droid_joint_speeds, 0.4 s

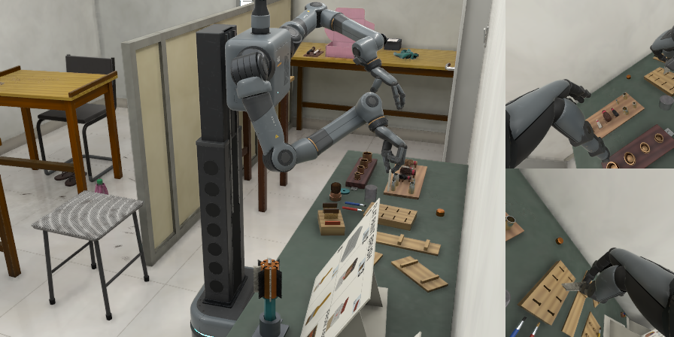R joints 17 12 -37 106 -23 -102 36, 529 -149 168, -7 -41 -91, 98 -17 0, 0, tips 23 39 123, 24 54 123, 6 44 75, -13 40 66. L joints 60 100 -63 126 -99 43 -137, 472 193 284, -3 -16 -99, -98 18 0, 96, tips 17 13 122, 29 -106 123, 6 -107 125, -18 -107 121. Torso joints 719. Base. Camera 583 -1857 885, -27 88 -39, 96 29 -1

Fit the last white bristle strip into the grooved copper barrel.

[-0.01, 0.01, 0.02, 0.02, 0.00, -0.01, -0.01, 1.00, 0.000, 0.000, 0.000, 0.000, 0.000, 0.000, 0.000, 0.000, 0.000, 0.000, 0.000, 0.000, 0.00, 0.00, 0.00, 0.00, 0.00, 0.00, 0.00, 0.00, 0.000, 0.000, 0.000, 0.000, 0.000, 0.000, 0.000, 0.000, 0.000, 0.000, 0.000, 0.000, 0.000, 0.000, 0.000, 0.000]
